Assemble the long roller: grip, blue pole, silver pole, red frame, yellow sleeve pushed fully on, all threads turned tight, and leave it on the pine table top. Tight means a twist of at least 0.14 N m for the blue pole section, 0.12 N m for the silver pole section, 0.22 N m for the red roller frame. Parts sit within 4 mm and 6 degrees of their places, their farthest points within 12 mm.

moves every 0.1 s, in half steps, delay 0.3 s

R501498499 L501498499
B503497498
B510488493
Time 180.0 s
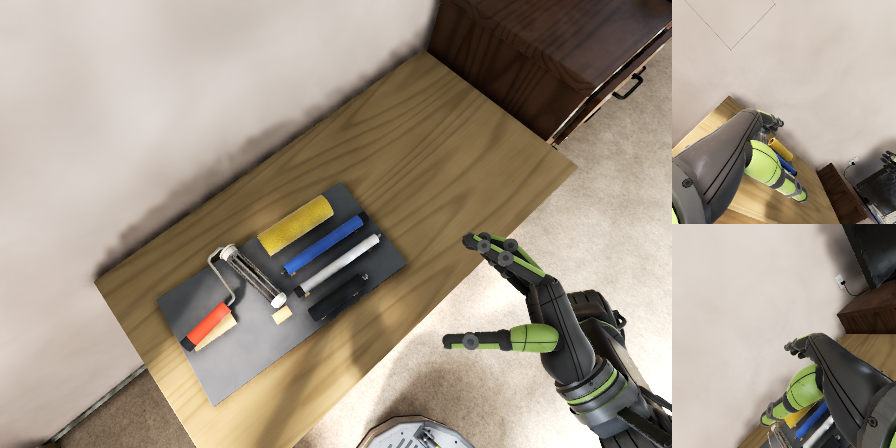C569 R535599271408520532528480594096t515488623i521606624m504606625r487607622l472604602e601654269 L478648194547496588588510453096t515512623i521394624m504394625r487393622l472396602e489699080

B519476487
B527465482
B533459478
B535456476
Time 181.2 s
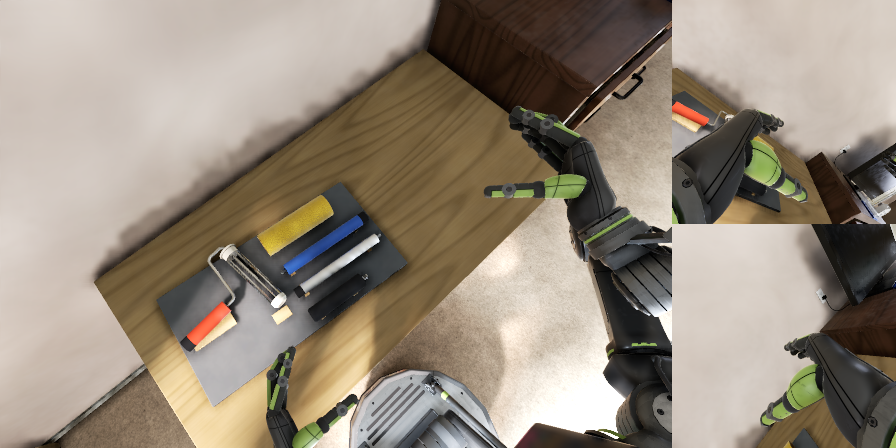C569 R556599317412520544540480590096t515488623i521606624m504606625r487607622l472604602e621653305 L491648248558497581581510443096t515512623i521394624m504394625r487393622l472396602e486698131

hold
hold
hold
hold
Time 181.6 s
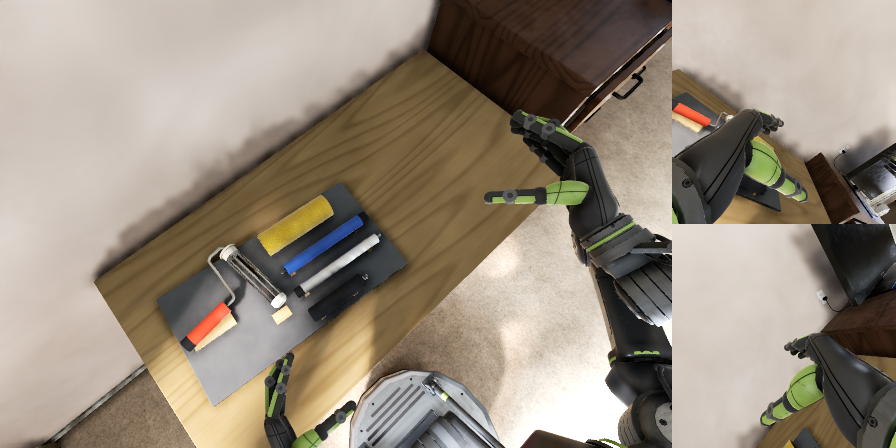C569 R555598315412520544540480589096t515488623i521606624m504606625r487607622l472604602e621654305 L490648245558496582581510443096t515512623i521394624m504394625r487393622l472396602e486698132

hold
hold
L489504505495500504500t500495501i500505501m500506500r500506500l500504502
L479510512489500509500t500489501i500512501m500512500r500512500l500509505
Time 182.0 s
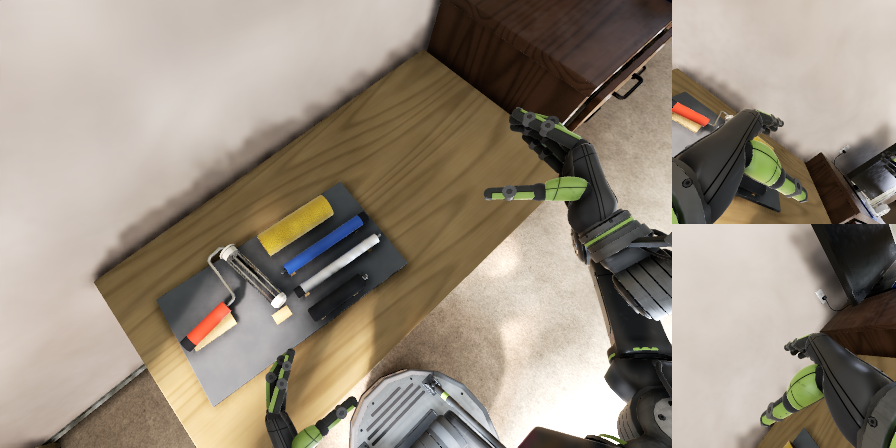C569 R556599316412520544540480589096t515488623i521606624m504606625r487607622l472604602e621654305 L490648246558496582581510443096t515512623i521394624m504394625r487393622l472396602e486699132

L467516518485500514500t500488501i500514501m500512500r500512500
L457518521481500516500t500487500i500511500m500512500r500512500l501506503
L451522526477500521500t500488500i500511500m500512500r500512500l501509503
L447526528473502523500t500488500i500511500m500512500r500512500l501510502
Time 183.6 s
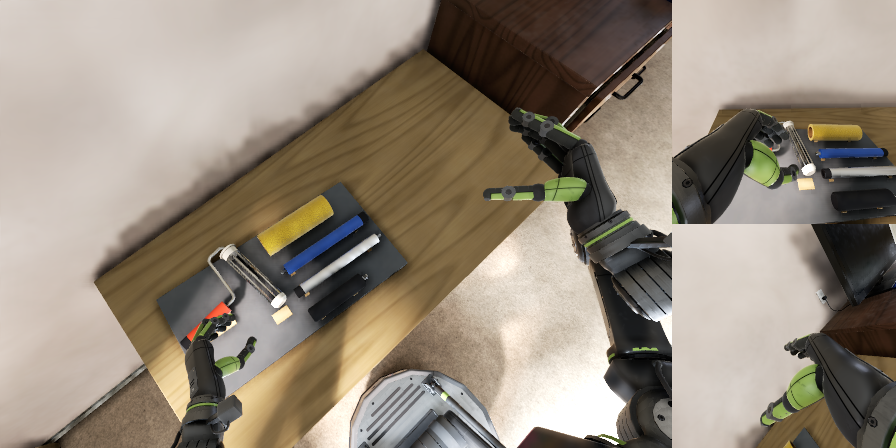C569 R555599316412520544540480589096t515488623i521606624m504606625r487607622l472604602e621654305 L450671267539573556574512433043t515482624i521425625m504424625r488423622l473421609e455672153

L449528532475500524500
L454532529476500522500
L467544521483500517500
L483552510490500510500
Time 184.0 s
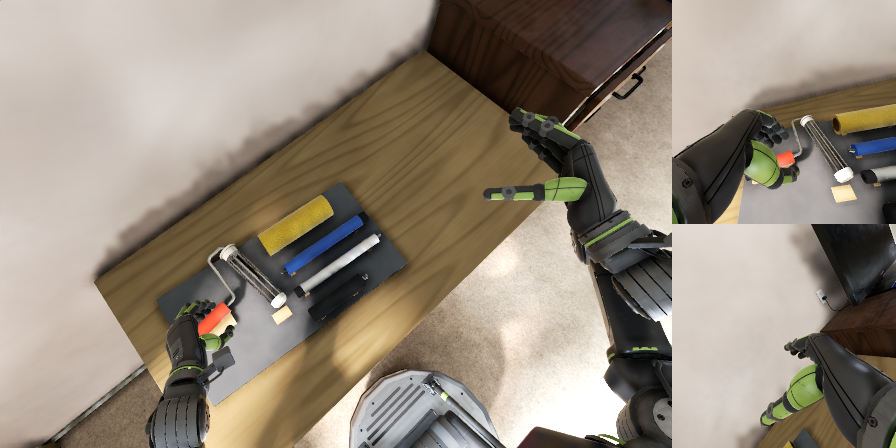C569 R555599316412520544540480589096t515488623i521606624m504606625r487607622l472604602e621654305 L438679274525588539571511430044t515483624i521424625m504423625r488423622l473421609e453668165

L493544502
L498530499
L501514498
L501506498
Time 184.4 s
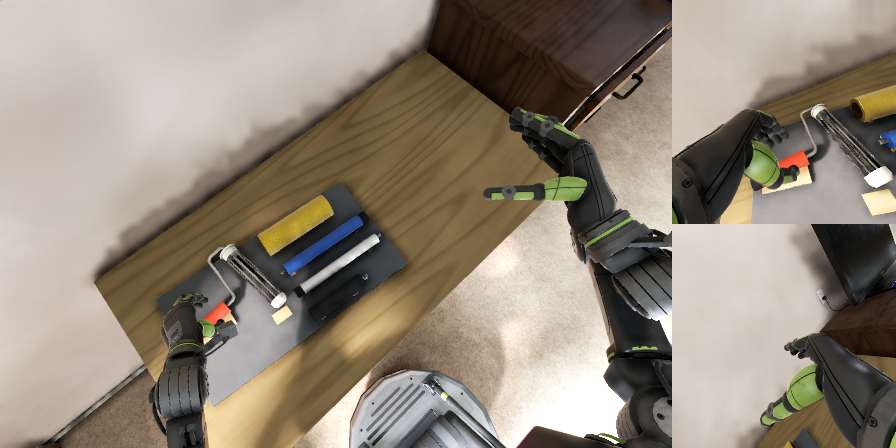C569 R555599316412520544540480589096t515488623i521606624m504606625r487607622l472604602e621654305 L431689278516595528569509429044t515483624i521424625m504423625r488423622l473421609e454667174

hold
hold
hold
hold
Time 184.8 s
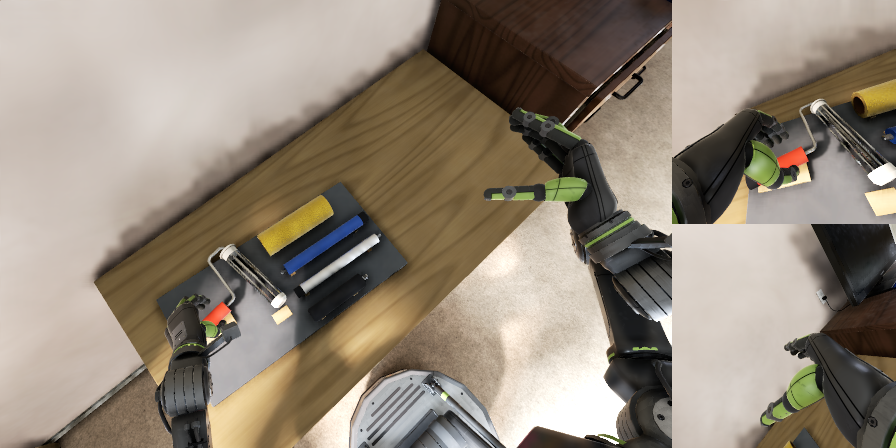C569 R555599316412520544540480589096t515488623i521606624m504606625r487607622l472604602e621654305 L431693278516595529570510429044t515483624i521424625m504423625r488423622l473421609e455668173

hold
L501494496
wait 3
L500512497
L498528496
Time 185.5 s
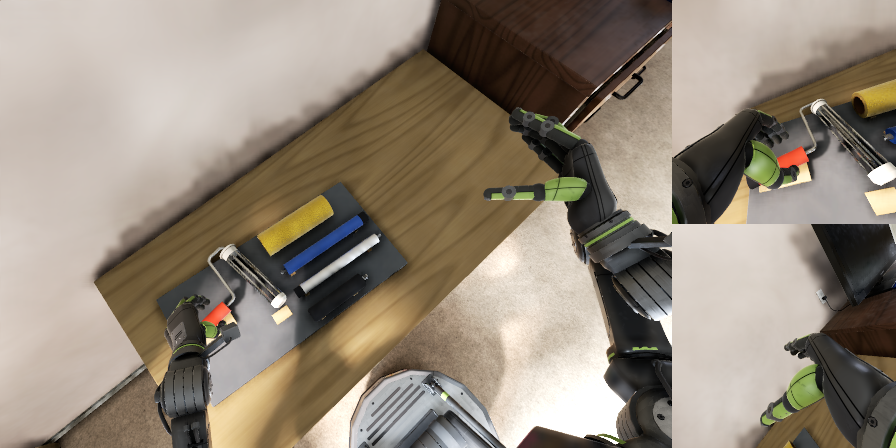C569 R555599316412520544540480589096t515488623i521606624m504606625r487607622l472604602e621654305 L431692278516594529570510429044t515483624i521424625m504423625r488423622l473421609e455668173

L498536496
L498536496t500495500i500505500m500505500r500505500l500505500
L500530497
L501520498i500505500m500505500r500505500l500505500
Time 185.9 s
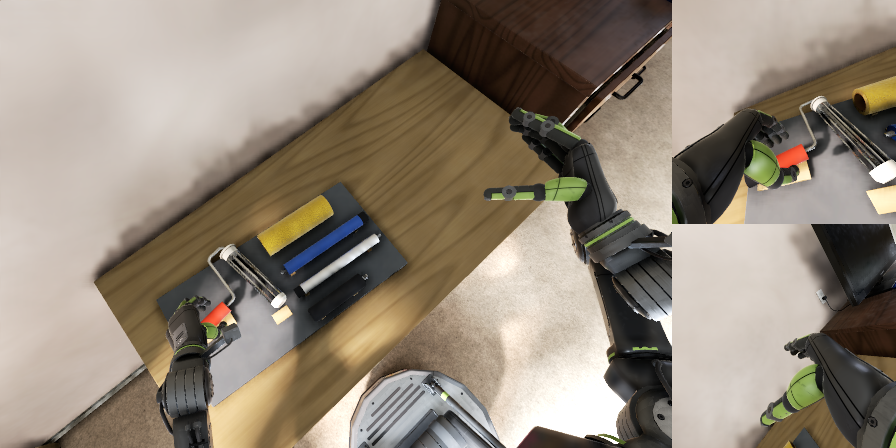C569 R555599316412520544540480589096t515488623i521606624m504606625r487607622l472604602e621654305 L430695278516595529570510429044t515483624i521424625m504423625r488423622l473421609e455670173

L501510498t500497500i500505500m500502500r500505500l500505500
Lt500497500i500499500m500500499r500505500l500505500
Lt500497500i500499500m500499500r500505500l500505500
Lt500496500r500502500l500505500
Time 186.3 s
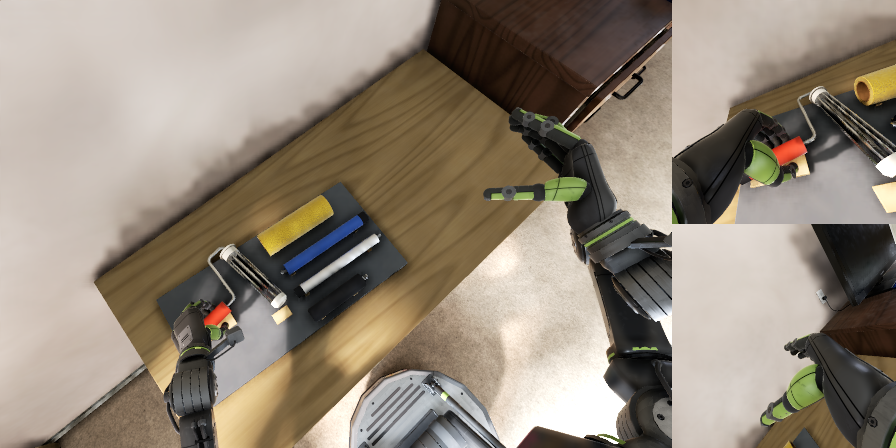C569 R555599316412520544540480589096t515488623i521606624m504606625r487607622l472604602e621654305 L430702277516594529570510429035t515478624i521429625m504428625r488428622l473426609e456672172

Lt500496500r500499500l500505500
Lt500496500r500499500l500505500
Lt499500500i500501500r500501500l500497500
Lt501487497i500508499m500504499r500502499
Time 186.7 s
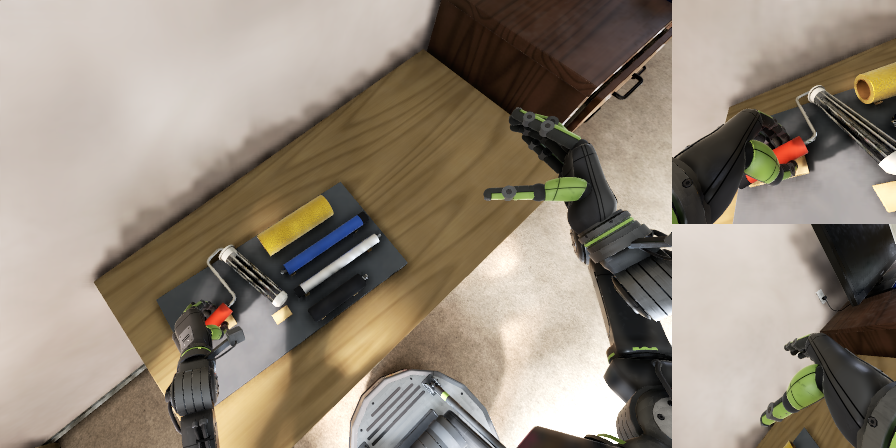C569 R555599316412520544540480589096t515488623i521606624m504606625r487607622l472604602e621654305 L430703277516594529570510429032t515475624i521428625m504428625r488433622l472433609e456673172

Lt502473490i499515496m500508497r500504499
Lt504465485i499519494m500510497r500506498l500501500
hold
L501484498t504467485i500520493m500510497
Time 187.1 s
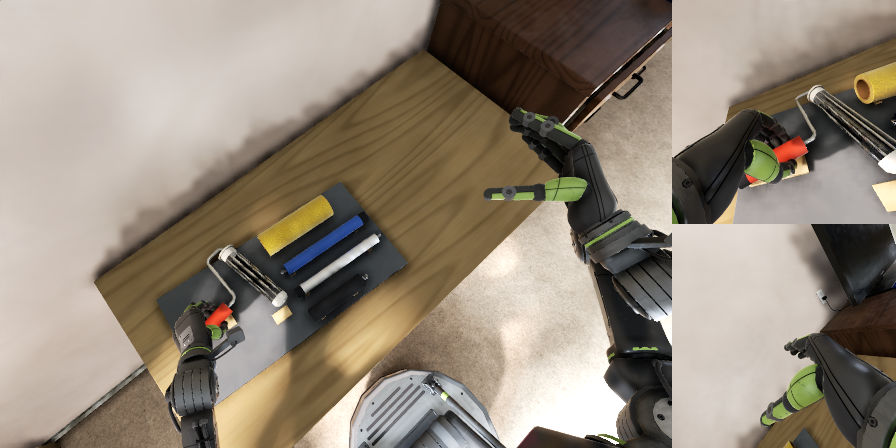C569 R555599316412520544540480589096t515488623i521606624m504606625r487607622l472604602e621654305 L430703277516595529570510429028t515472624i521430625m504428625r487432622l472432609e456673172

L501470498l500502500
L498460499t503467485
L500456497i499520494r501505499l500502500
L501460498501500498500
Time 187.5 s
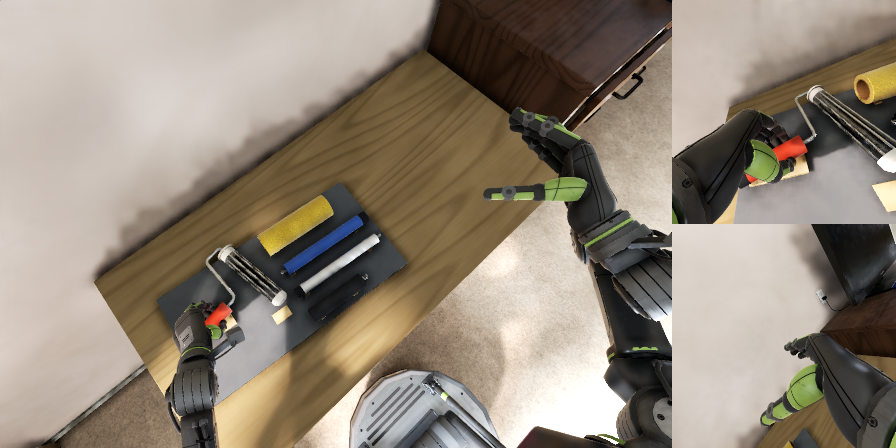C569 R555599316412520544540480589096t515488623i521606624m504606625r487607622l472604602e621654305 L430702277516594529570510429023t516470624i521431625m504431624r487432621l472433609e456672172

L501470498e493484502
L501482498i499518494m501509497l500499500e494488501
L501488498
hold
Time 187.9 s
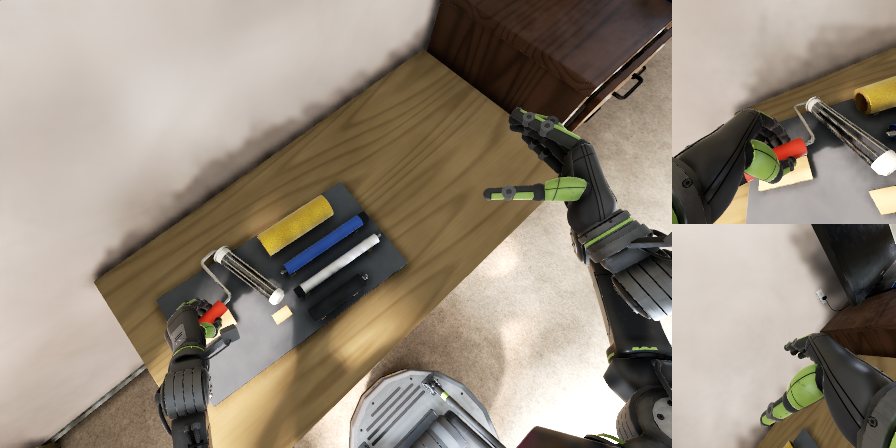C569 R555599316412520544540480589096t515488623i521606624m504606625r487607622l472604602e621654305 L430694277516594529570510429022t516469624i521433625m503431624r487433621l472435609e455669173

hold
Ll500501500
hold
hold
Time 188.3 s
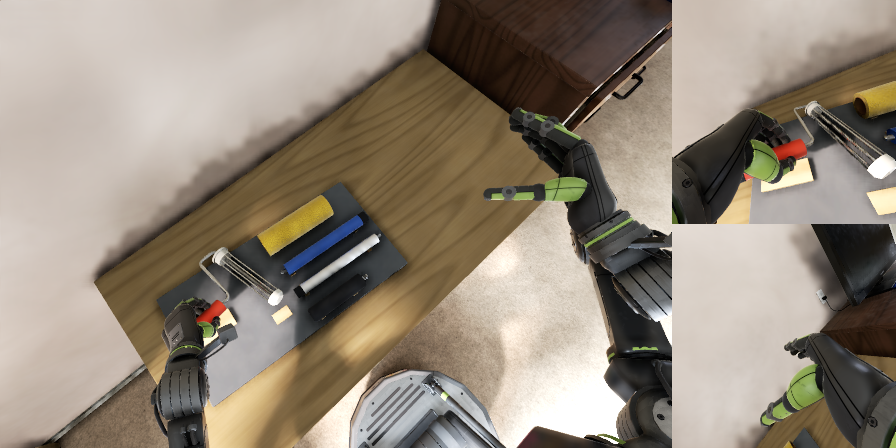C569 R555599316412520544540480589096t515488623i521606624m504606625r487607622l472604602e621654305 L430691277516594529570510429021t516469624i521433625m503431625r488433621l472434609e454668173

hold
L501498498
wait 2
L503510500t501468485
L503522500
L501526498
L500526497t501467485i499517494m501512496r501506498l500503500
L501528498
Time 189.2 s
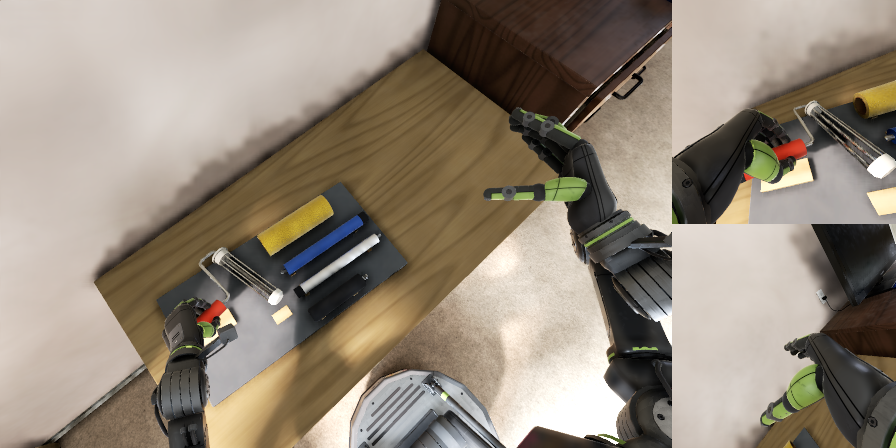C569 R555599316412520544540480589096t515488623i521606624m504606625r487607622l472604602e621654305 L430692277516594529570510429021t516469624i521433625m503431625r488434621l472435609e454668173

L501526498t503472487m501509498r500504499
L501524498t504489495i500510497m500502501r500500501l500502500
L502528497t503493497i500509498m500500502
Lt502502501i500503499m500495503r500497501l500497500
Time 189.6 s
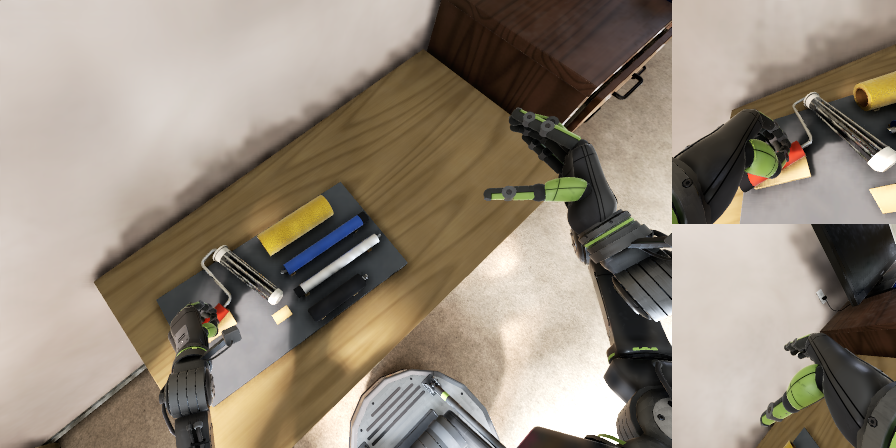C569 R555599316412520544540480589096t515488623i521606624m504606625r487607622l472604602e621654305 L430699278516594529570510429000t514449616i520442622m504441621r488438620l472437609e455671172

Lt500520506i501491502m500487505r499490501l500489500
Lt500532507i501483502m499483505r499488501l500488501
Lt499533506i501484502m499484505r500489500l500488500
Lt498537506m500492502r500494500l500492499
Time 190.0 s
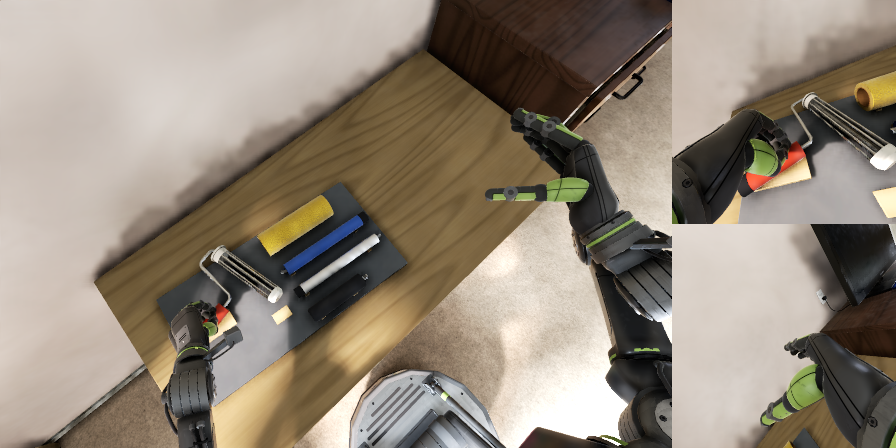C569 R556599316412520544540480589096t515488623i521606624m504606625r487607622l472604602e621654305 L430699278515594531570512429000t515449617i520441623m505442619r488437621l472438609e456671172

hold
Lt500504500l500498500
L502494497t500496500
Lt500494500
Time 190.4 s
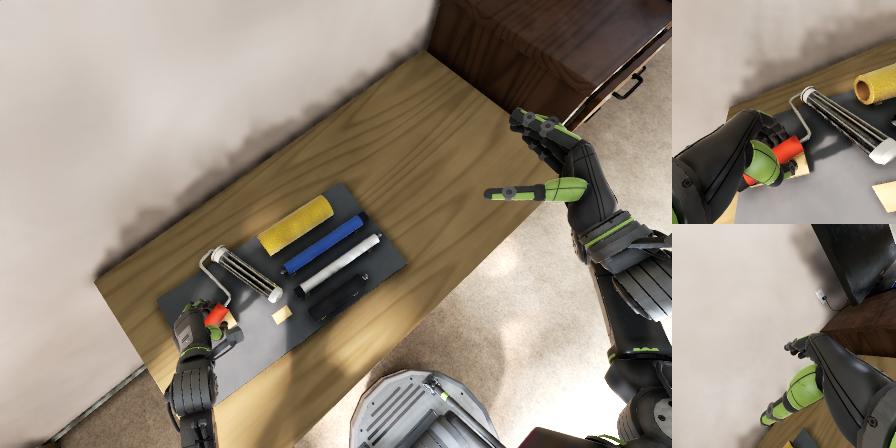C569 R555599316412520544540480589096t515488623i521606624m504606625r487607622l472604602e621654305 L430703278516594529570510429041t515481624i521424625m504425625r488424622l472423609e456672172

hold
hold
hold
hold
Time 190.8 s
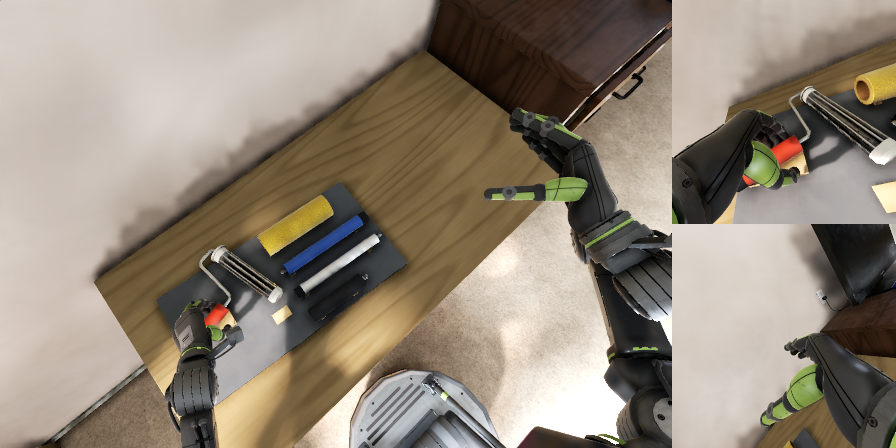C569 R556599316412520544540480589096t515488623i521606624m504606625r487607622l472604602e621654305 L430703277516594529570510429046t515485624i521424625m504424626r487423622l472421609e456672172

L501496498
L501486498
L501474498
L500466497
L501466498
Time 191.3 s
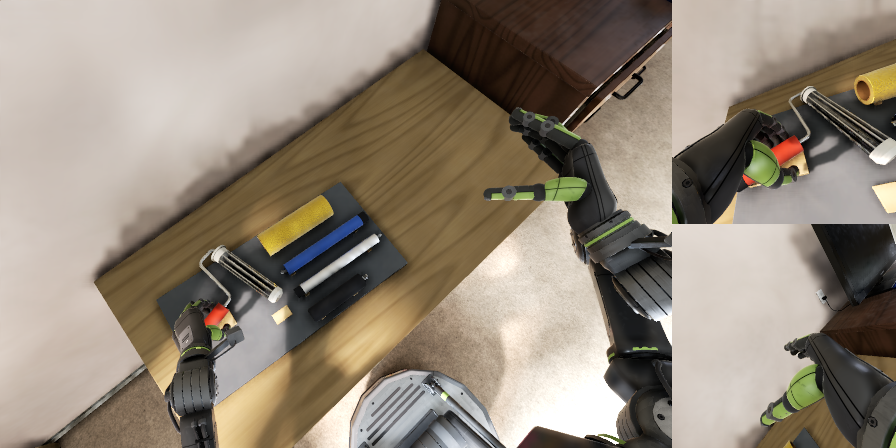C569 R555599316412520544540480589096t515488623i521606624m504606625r487607622l472604602e621654305 L430702278516594529570510429044t515483624i521424625m504424626r487423622l472421609e456672172

L501470498
L501474498
L501484498
L501492498
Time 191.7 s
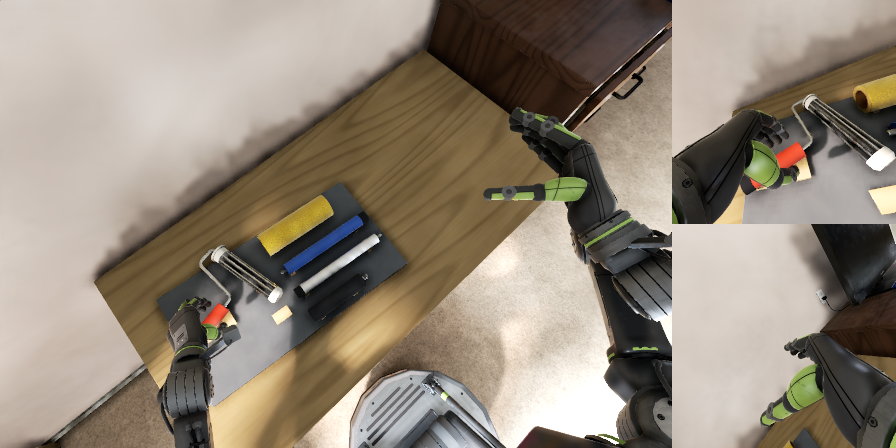C569 R555599316412520544540480589096t515488623i521606624m504606625r487607622l472604602e621654305 L430696278516594529570510429044t515483624i521424625m504424626r487423622l472421609e455670172

hold
L501496498
hold
hold
L498512496500488500500
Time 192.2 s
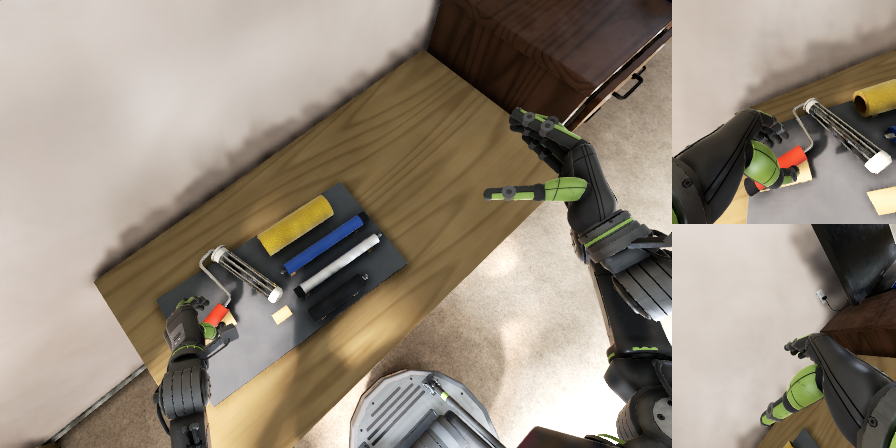C569 R555599316412520544540480589096t515488623i521606624m504606625r487607622l472604602e621654305 L430693277516594529570510429044t515483624i521424625m504424626r487423622l472421609e455669173

L495526494502480501500
L496534495500484500500
L500532497500492500500t500495500i500505500m500506500r500505500l500504500
L501528498
L501520498i500505500m500506499r500505500l500504500
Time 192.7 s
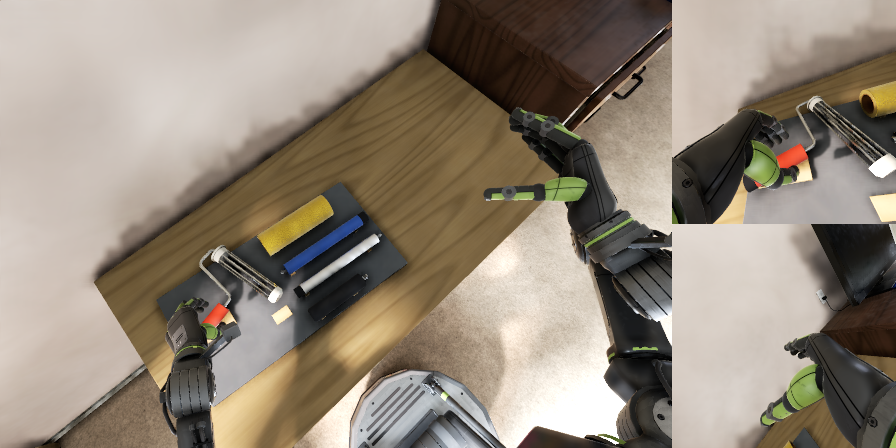C569 R555599316412520544540480589096t515488623i521606624m504606625r487607622l472604602e621654305 L429696277514594530575510435044t515483624i521424625m504424626r487423622l472421609e456671172

L501510498t500496500i500505500m500506499r500505500l500504500
Li500505500m500501500r500505500l500505500
Lt500496500i500499500r500505500l500505500
Lt500496500i500498500r500505500l500505500
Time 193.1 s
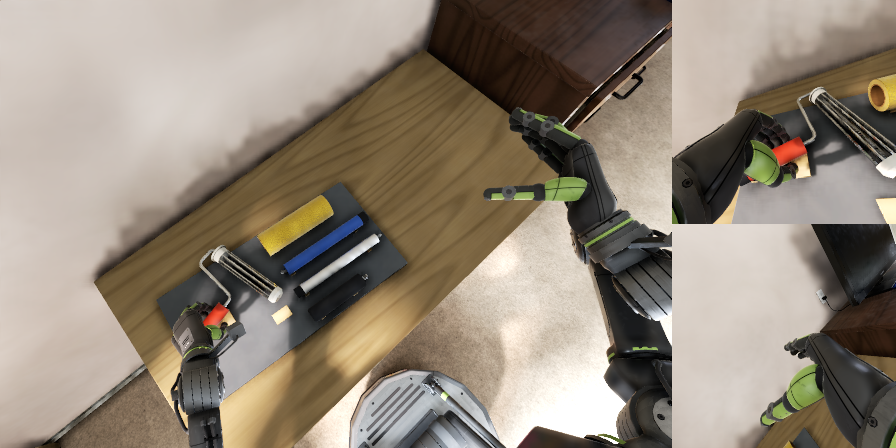C569 R555599316412520544540480589096t515488623i521606624m504606625r487607622l472604602e621654305 L429702277513594531577510437035t515479624i521429625m504429626r487428622l472425609e457673172

Lt500496500r500505500l500505500
Lt500499500i500501500m500501500r500501500l500503500
Lt501484496i499510498m500505499r500503499
L500498497t503469488i499518495m500510497r500504499
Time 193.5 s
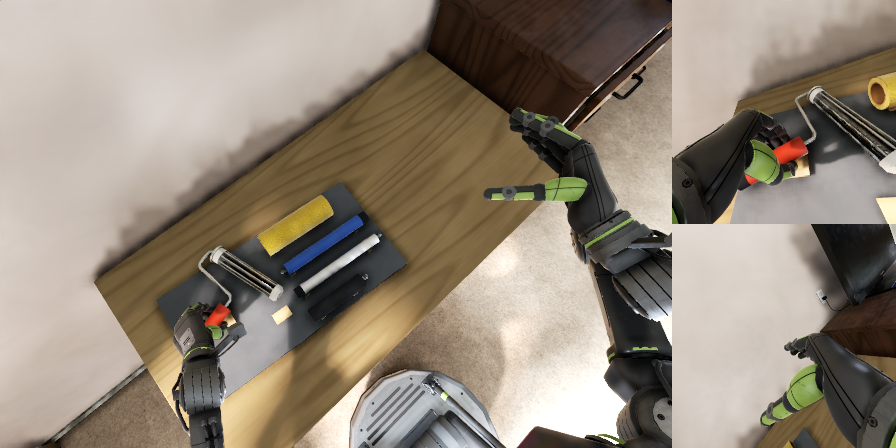C569 R555599316412520544540480589096t515488623i521606624m504606625r487607622l472604602e621654305 L429703277513594531577510437030t515475624i521430625m504430625r487434622l472431609e457674172

Lt504459480i499523492m500512495r501507498
Lt504461481i499523492
Lt504461480i499525491m500513495r501508497l500502500
Lt504461481
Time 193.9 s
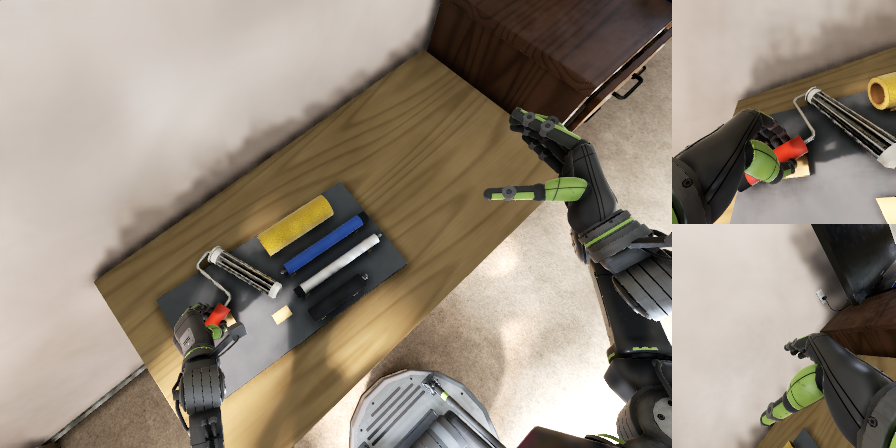C569 R555599316412520544540480589096t515488623i521606624m504606625r487607622l472604602e621654305 L429703277513594531577510437026t516472624i521431625m504432625r487435622l472434609e457674172

hold
L498498499
hold
hold
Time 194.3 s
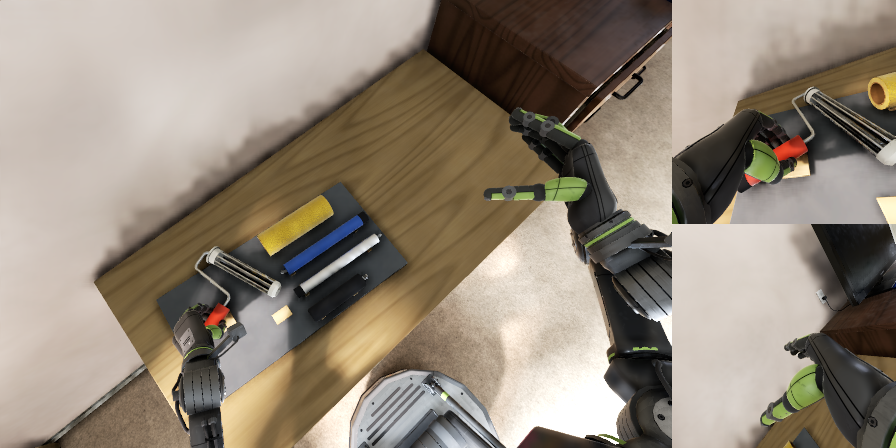C569 R555599316412520544540480589096t515488623i521606624m504606625r487607622l472604602e621654305 L429703277513594531577510437023t517471624i520431625m503433625r487436622l472435609e457674172

hold
L501484498t502461480r501506498e494490501
L501470498e490484503
L500460497e492484504
L501454498e492482504
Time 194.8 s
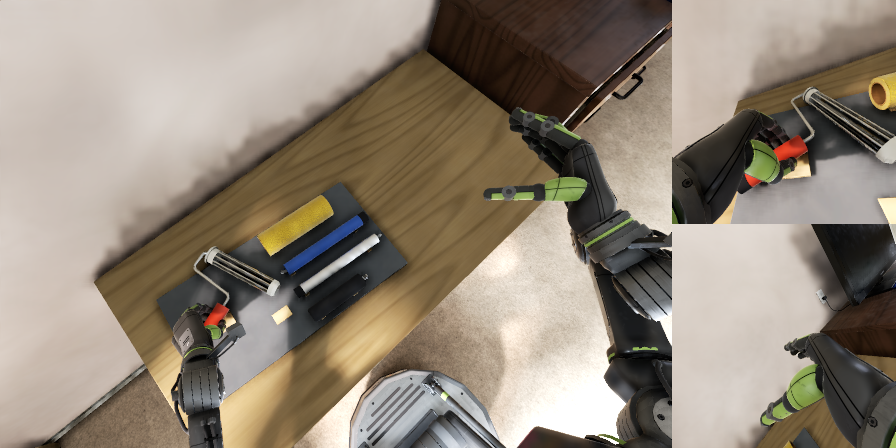C569 R555599316412520544540480589096t515488623i521606624m504606625r487607622l472604602e621654305 L429703277513594531577510437023t517471624i520431625m503433625r487436621l472436609e457674172

L501458498
L501468498
L501480498
Lt501462481m502513495
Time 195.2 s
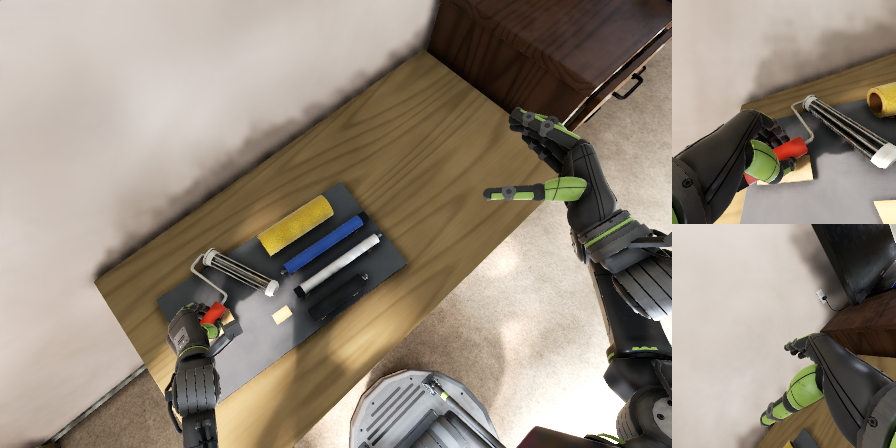C569 R555599316412520544540480590096t515488623i521606624m504606625r487607622l472604602e621654305 L429696277513594530577510437023t517470624i520432625m503433625r488436621l472436609e455670172

L500494497
hold
hold
hold
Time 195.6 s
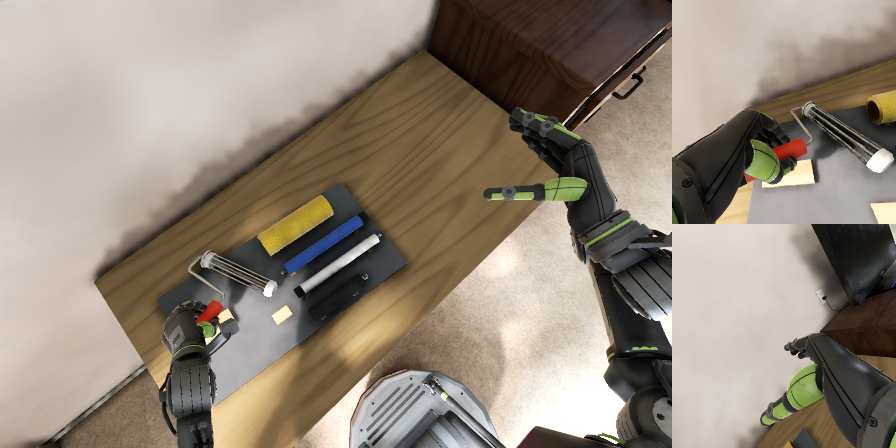C569 R555599316412520544540480589096t515488623i521606624m504606625r487607622l472604602e621654305 L429692277513594530577510437022t517470624i520433625m503433625r488437621l472436609e455668173

hold
hold
L504498498
Lt500462481i500522492r500505499
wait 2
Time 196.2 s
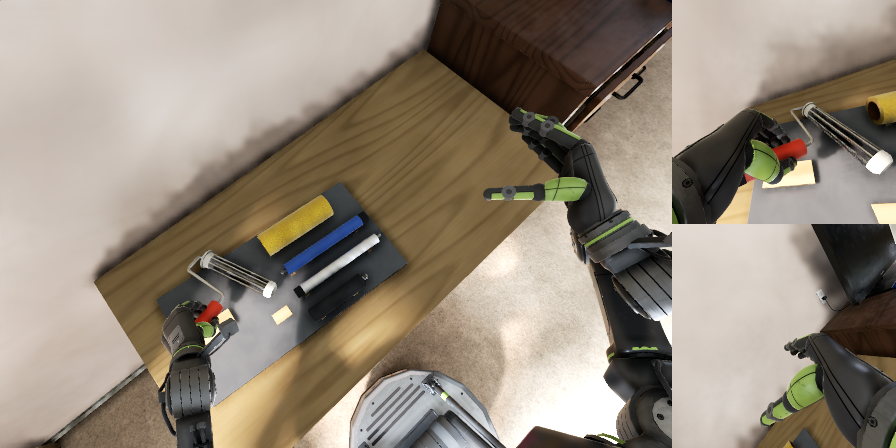C569 R555599316412520544540480589096t515488623i521606624m504606625r487607622l472604602e621654305 L429692277512594531577510437022t517470624i520434625m504433625r488437621l472436609e454668173

L501508498
L502520497
L502526497
L501526498
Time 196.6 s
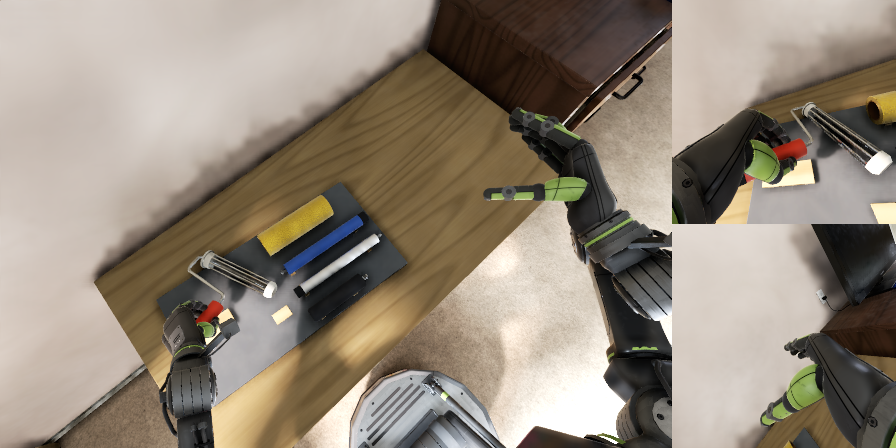C569 R555599316412520544540480589096t515488623i521606624m504606625r487607622l472604602e621654305 L429692277512594531577510437022t517470624i521434625m504433625r487437621l472436609e455669173

L503528500t500461481r501507498
L503528500
L501526498
L501520498t500469488i499515496m500509497r501506498
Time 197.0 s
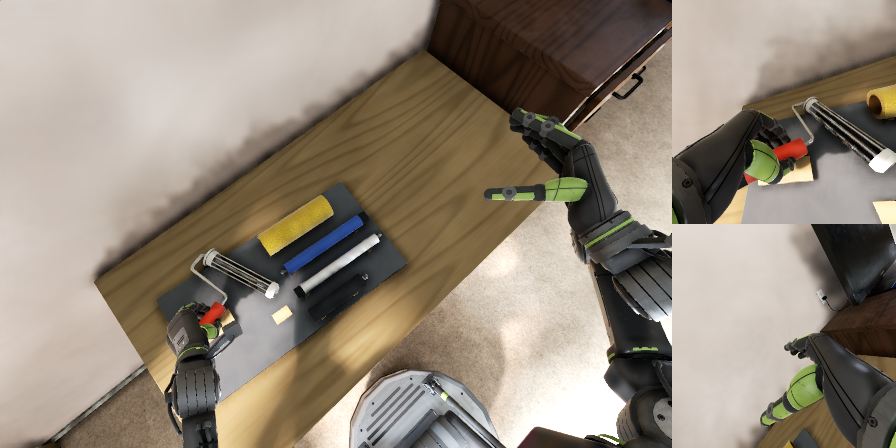C569 R555599316412520544540480589096t515488623i521606624m504606625r487607622l472604602e621654305 L429697277512594531577511438022t516470624i521434625m504433625r487436622l472436609e456671172

L503510500t500488497i500505499m500503499r500502499
Lt500501500i500498500m500498500r500499500l500499500
Lt500503500i500496500m500496500r500496500l500496500
Lt500504499i500495500m500495500r500495500l500494500
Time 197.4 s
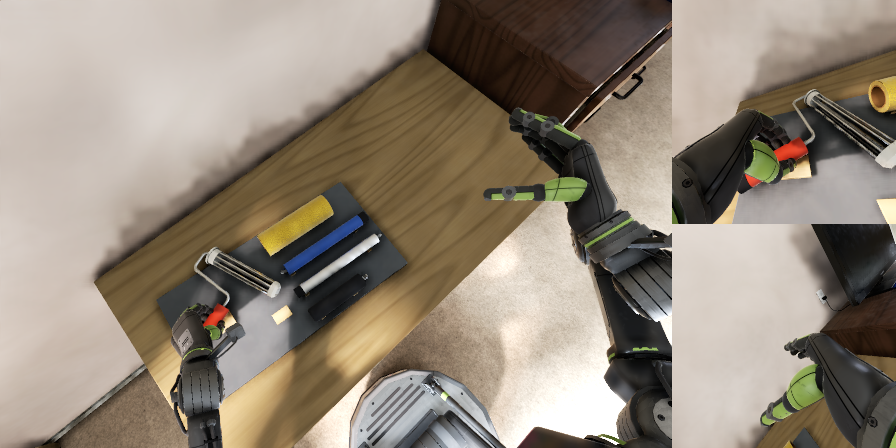C569 R555599316412520544540480589096t515488623i521606624m504606625r487607622l472604602e621654305 L429702277512594532578511438021t515471624i521435624m504434625r487436622l472436609e457673171

L501502498t500513500i500488501m500489500r500488499l500488500
Lt500510500i500487501m500493500l500489500
Lt500506500i500493500m500497500
Li500502500r500498500
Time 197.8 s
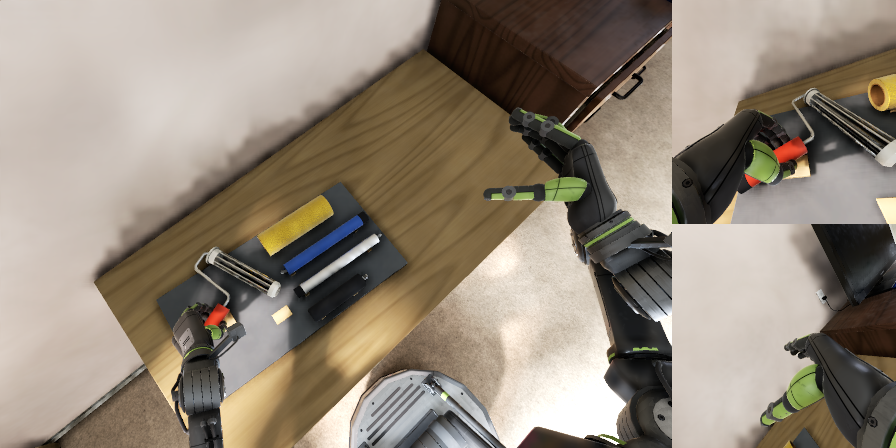C569 R555599316412520544540480589096t515488623i521606624m504606625r487607622l472604602e621654305 L429703277513594531577510437029t515474624i521430624m504430625r487433622l472432609e457673172

Lt500499500
hold
hold
Lr500501500
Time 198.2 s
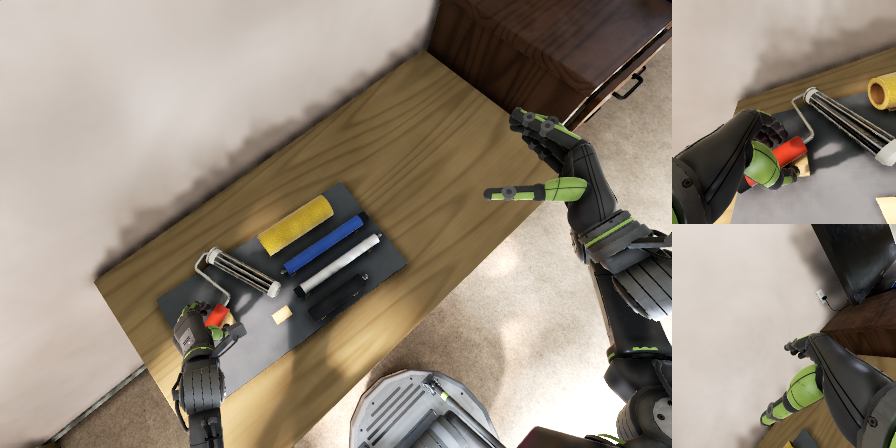C569 R555599316412520544540480589096t515488623i521606624m504606625r487607622l472604602e621654305 L429703277513594531577510437046t515484624i521421625m504423625r487423621l472421609e457673172

hold
L501496498
L501486498
L501474498
L500466497
L500466497
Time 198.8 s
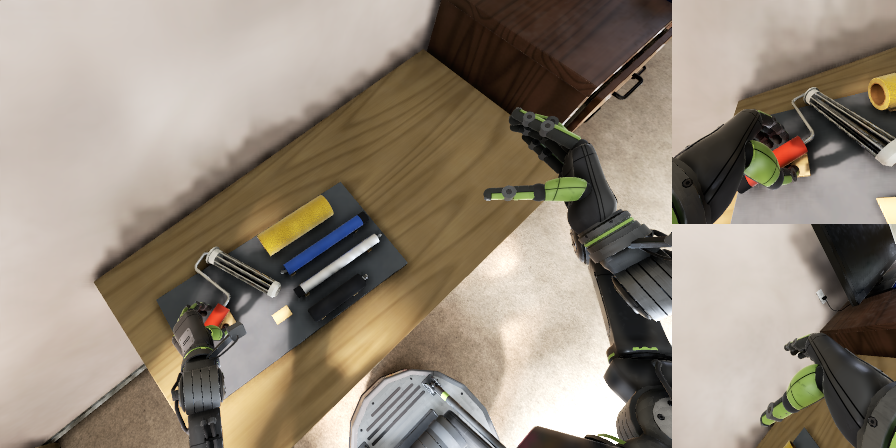C569 R555599316412520544540480589096t515488623i521606624m504606625r487607622l472604602e621654305 L429703277513594531577510437044t515483624i521424625m504424625r487423621l472421609e457673172

L501470498
L501474498
L501482498
L501492498
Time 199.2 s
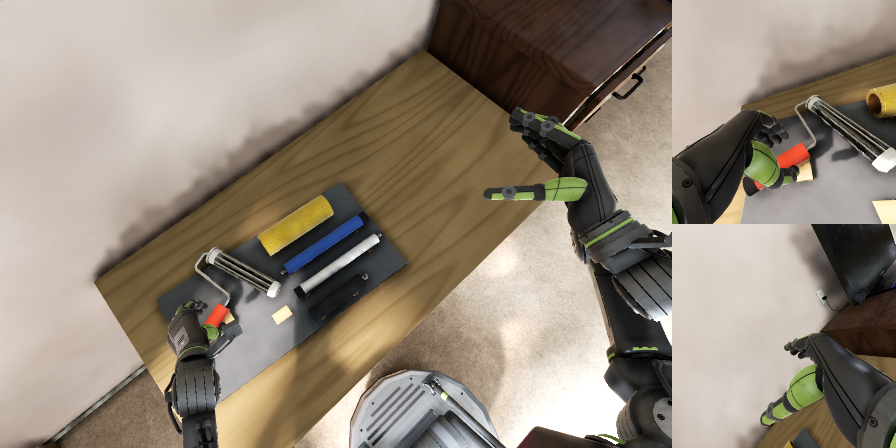C569 R555599316412520544540480589096t515488623i521606624m504606625r487607622l472604602e621654305 L429697277513594531577510437044t515483624i521424625m504424625r487423621l472421609e456671172

hold
hold
L504512498499488502500
L507524498497478500500
L507532498497484500500
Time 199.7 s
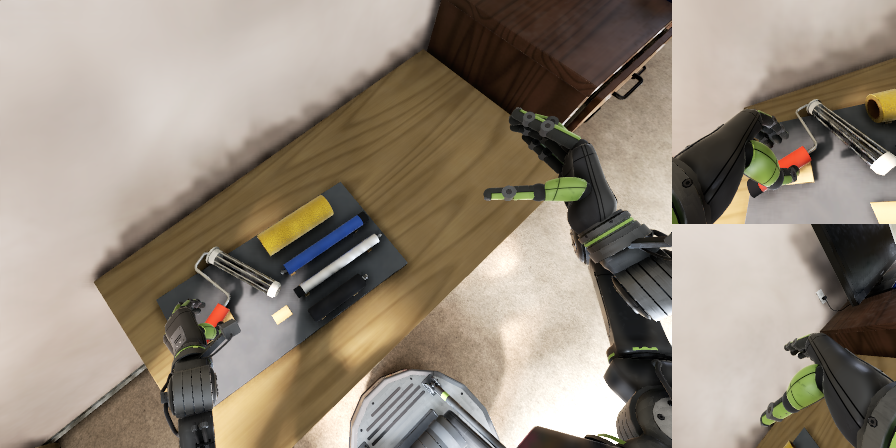C569 R555599316412520544540480589096t515488623i521606624m504606625r487607622l472604602e621654305 L429693277513594531577510437044t515483624i521424625m504424625r487423621l472421609e455670173

L504532498500492500500t500496500i500505500m500505500r500505500l500504500
L501528498
L500520497t500496500i500505500m500505500r500505500l500504500
Lt500496500i500505500m500505500r500505500l500504500
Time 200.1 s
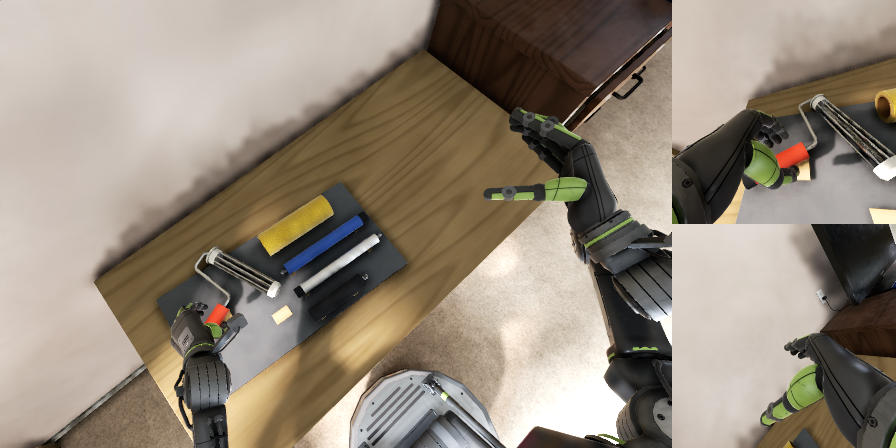C569 R555599316412520544540480589096t515488623i521606624m504606625r487607622l472604602e621654305 L430698277509595530583509446044t515483624i521424625m504424625r487423621l472421609e457672174

L501502498i500505500m499500500r500505500l500504500
Lt500497500i500499500m500499500r500505500l500505500
Lt500497500r500505500l500505500
Lt500496500m500499500r500505500l500505500
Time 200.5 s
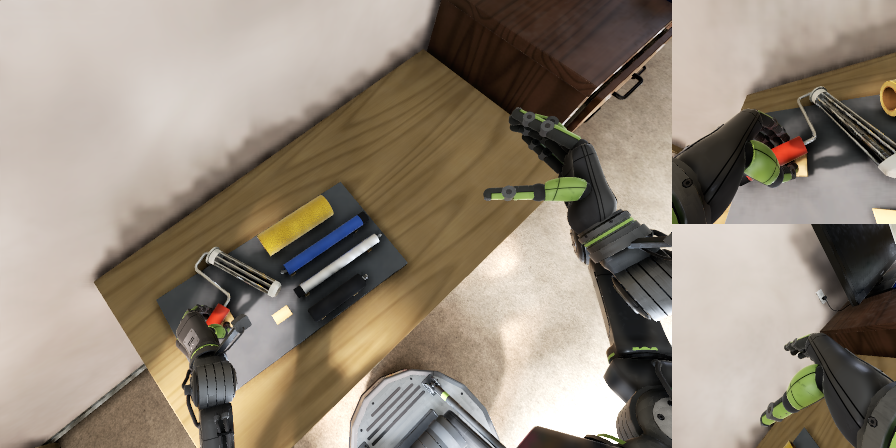C569 R555599316412520544540480589096t515488623i521606624m504606625r487607622l472604602e621654305 L430703277509595531584509447034t515478624i521430625m504429625r487430621l472426609e458674173

Lr500499500l500506500
Lt500493498i500505499m500502499r501500500l500500499
Lt502476492i500514497m500507498l500498500
Lt504463484i499521494m500511497r501506498
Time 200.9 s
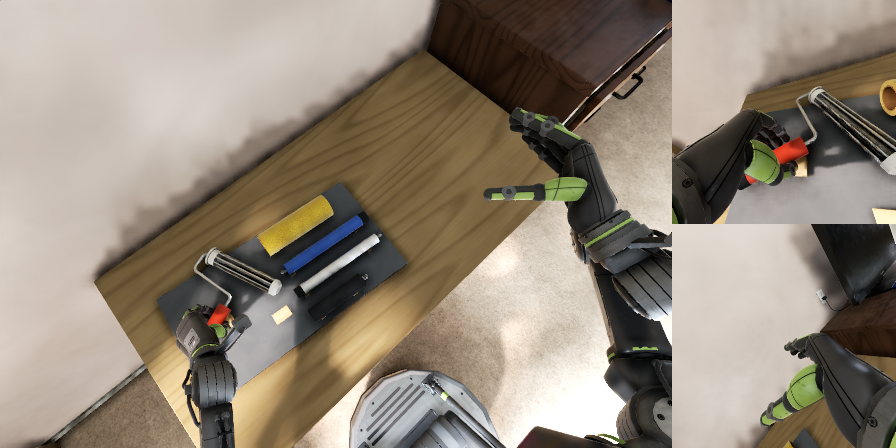C569 R555599316412520544540480589096t515488623i521606624m504606625r487607622l472604602e621654305 L430703277509595531584509447032t516475624i521429625m504428625r487435622l472432609e458674173

Lt504462482i499522493m500510497r500508497
Lt504462482i499524492m501511497l500502500
Lt504461481m501511496
Lr501507498l500502500
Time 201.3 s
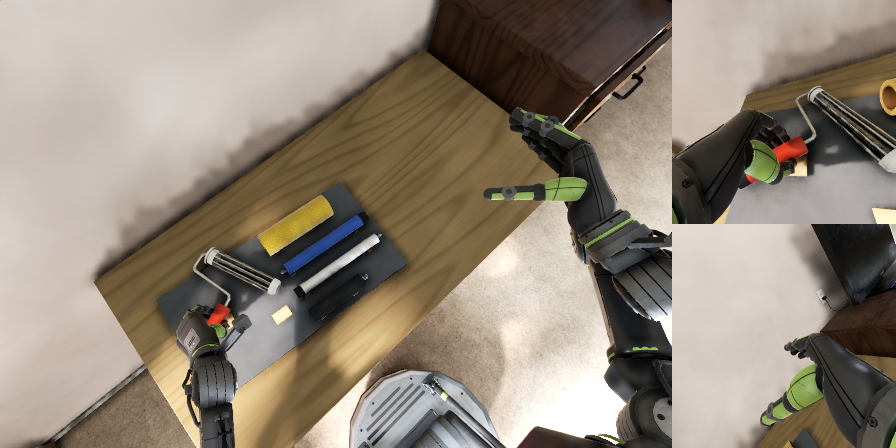C569 R555599316412520544540480589096t515488623i521606624m504606625r487607622l472604602e621654305 L430703277509595530584509447024t516471623i521431625m504431624r488433622l472432609e458674173

L500496497
hold
hold
hold
L500484500e493488502
